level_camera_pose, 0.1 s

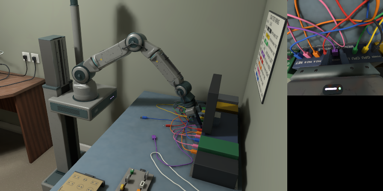R 325 658 1040, 45 87 -18, 37 0 93, 29. Base. Camera 710, 1 43 90, 100 -3 0
R581665510545587482537500593029 B500500500

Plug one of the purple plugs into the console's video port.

R581665510545587482537500593034
